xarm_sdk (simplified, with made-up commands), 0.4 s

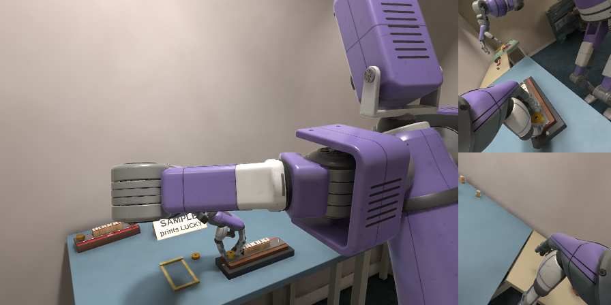R 450 -351 184, 0 0 -100, 100 0 0, 96, tips 15 -12 123, 21 106 124, 4 106 125, -13 107 122. L 403 202 54, 2 0 -100, 8 100 1, 17, tips 15 -29 124, 24 -63 126, 5 -60 125, -10 -42 57. Base. Camera -280 579 561, 84 -47 -27, -49 -87 -1
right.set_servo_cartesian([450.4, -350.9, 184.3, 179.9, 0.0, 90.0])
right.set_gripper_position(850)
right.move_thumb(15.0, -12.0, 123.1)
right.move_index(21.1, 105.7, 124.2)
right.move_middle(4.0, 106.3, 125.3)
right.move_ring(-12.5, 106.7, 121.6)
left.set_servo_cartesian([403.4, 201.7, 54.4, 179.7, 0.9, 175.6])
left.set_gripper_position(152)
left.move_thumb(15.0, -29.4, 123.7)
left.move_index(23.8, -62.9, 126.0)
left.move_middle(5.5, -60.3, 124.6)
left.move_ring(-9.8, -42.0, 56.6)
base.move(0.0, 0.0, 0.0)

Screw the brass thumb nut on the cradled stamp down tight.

right.set_servo_cartesian([450.3, -350.6, 184.5, 180.0, 0.0, 90.0])
left.set_servo_cartesian([401.6, 201.3, 54.7, 179.9, 0.1, 128.3])
left.set_gripper_position(22)
left.move_thumb(16.8, -37.3, 121.7)
left.move_index(22.3, -53.1, 123.1)
left.move_middle(6.3, -56.9, 123.3)
left.move_ring(-9.8, -42.5, 56.1)
